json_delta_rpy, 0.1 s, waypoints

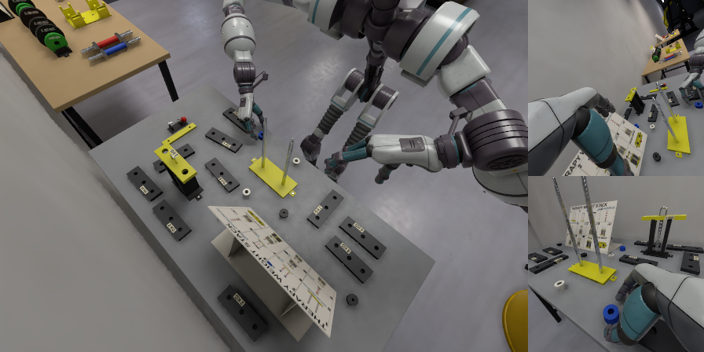R 462 -198 35, -14 55 -82, 97 26 0, 35, tips 22 20 153, 22 96 155, 8 54 93. L 598 263 385, 18 -24 -95, -59 75 -30, 119, tips 21 14 152, 30 -130 154, 6 -130 154. Base. Camera 983 302 881, -38 -33 -87, -70 72 3

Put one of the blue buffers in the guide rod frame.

{"right": {"position": {"x": -1.7, "y": 7.2, "z": -10.5}, "rotation": {"roll": -0.1, "pitch": 0.0, "yaw": 0.0}, "thumb": {"thumb_x": 0.1, "thumb_y": -0.5, "thumb_z": 0.2}, "index": {"index_x": 0.1, "index_y": 0.1, "index_z": 0.0}, "middle": {"middle_x": -0.1, "middle_y": 0.2, "middle_z": -0.5}}, "left": {"position": {"x": 0.0, "y": -0.2, "z": 0.1}}, "base": {"forward": -1.0, "left": -0.6, "turn_left": 0.0}}
